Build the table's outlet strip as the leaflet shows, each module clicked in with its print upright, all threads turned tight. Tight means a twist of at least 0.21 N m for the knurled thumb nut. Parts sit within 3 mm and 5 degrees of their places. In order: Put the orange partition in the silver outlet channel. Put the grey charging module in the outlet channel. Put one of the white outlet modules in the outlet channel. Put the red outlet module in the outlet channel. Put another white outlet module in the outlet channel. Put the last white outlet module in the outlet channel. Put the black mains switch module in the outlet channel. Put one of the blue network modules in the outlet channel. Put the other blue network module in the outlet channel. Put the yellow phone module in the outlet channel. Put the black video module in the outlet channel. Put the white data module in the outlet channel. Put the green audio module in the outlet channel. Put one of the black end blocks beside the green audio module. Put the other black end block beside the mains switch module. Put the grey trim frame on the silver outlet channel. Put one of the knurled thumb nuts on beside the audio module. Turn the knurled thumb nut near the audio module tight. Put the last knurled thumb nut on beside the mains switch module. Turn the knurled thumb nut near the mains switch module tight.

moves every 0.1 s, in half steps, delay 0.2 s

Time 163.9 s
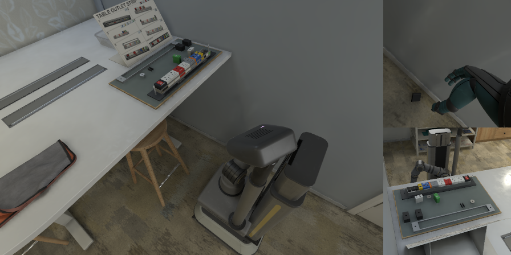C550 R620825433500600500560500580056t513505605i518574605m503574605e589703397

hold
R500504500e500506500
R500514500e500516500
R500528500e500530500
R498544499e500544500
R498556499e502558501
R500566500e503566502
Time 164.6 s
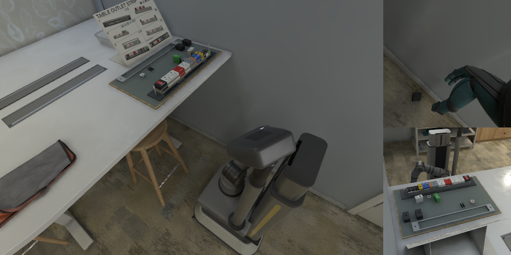C550 R621828433500600500560500580056t513505605i518574605m503574605e589705397

R500562500e503564502
R500558500e502560501
R499554502e500554500
R499554502e500556500
R499554502e500556500
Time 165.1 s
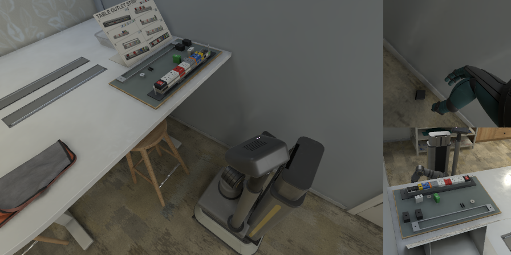C550 R621841433500600500560500580056t513505605i518574605m503574605e589718397

R500554500e500554500
R500552500e500554500
R500552500e500552500
R500550500e500552500
R500550500e500552500
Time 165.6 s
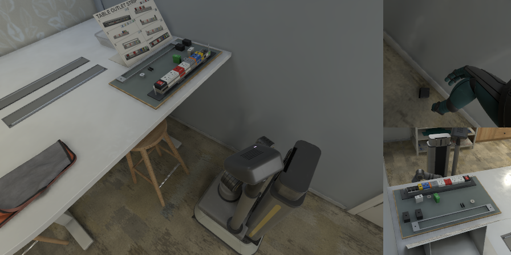C550 R620853433500600500560500580056t513505605i518574605m503574605e589729397

R500550500e500552500
R500550500e500552500
R498548499e498550499
R498540499e498542496
R500526500e498528496
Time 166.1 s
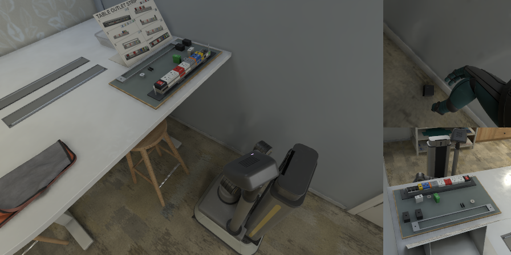C550 R621863433500600500560500580056t513505605i518574605m503574605e589740397

hold
hold
hold
R501500503500506500500
R505500507501516498500
R512500514501532498500
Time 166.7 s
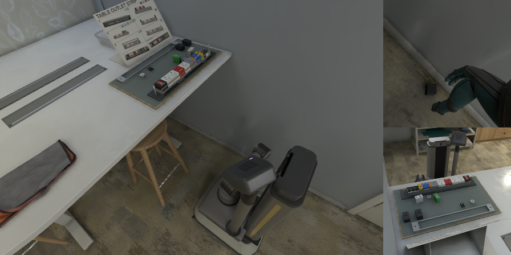C550 R621868433500600500560500580056t513505605i518574605m503574605e589746397

R521500519500546500500
R526502522500556500500
R527504525500560500500
R526514527498562499500
R528528528498562499500
